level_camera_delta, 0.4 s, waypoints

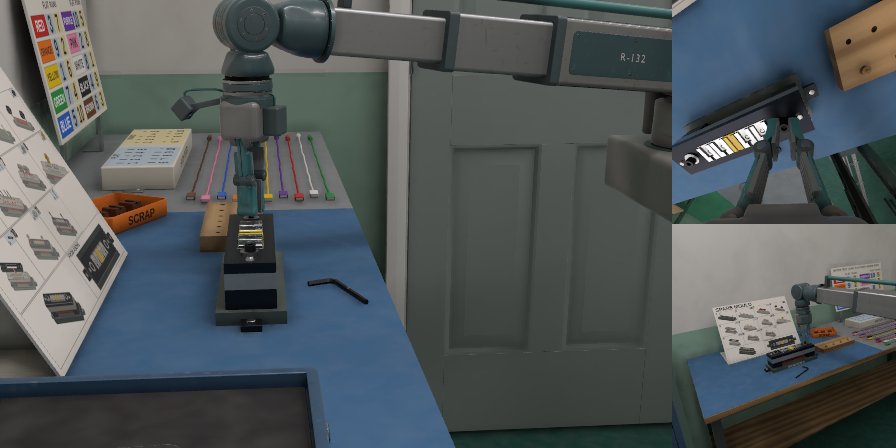R -112 271 1143, 0 100 0, 31 0 95, 11. Base. Camera 1217, 0 25 97, 100 0 0

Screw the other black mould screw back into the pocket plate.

R500501500500595500489 B500500500
